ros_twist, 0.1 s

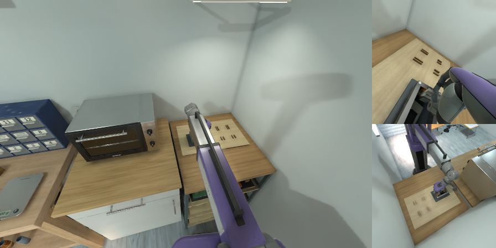R 740 -22 97, 3 7 -100, -2 -100 -7, 0, tips 17 39 104, 20 54 103, 7 33 70, -8 29 65, -17 30 56. Base. Camera 41 164 787, 75 -6 -66, -8 -100 0

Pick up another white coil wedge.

twist: {linear: {x: 0.000, y: 0.001, z: -0.026}, angular: {x: 0.00, y: 0.00, z: 0.00}}
gripper: {position: 0.000}
thumb: {thumb_x: 0.000, thumb_y: 0.000, thumb_z: 0.000}
index: {index_x: 0.000, index_y: 0.000, index_z: 0.000}
middle: {middle_x: 0.000, middle_y: 0.000, middle_z: 0.000}
ring: {ring_x: 0.000, ring_y: 0.000, ring_z: 0.000}
little: {little_x: 0.000, little_y: 0.000, little_z: 0.000}
cmd_vel: {linear: {x: 0.000, y: 0.000}, angular: {z: 0.00}}
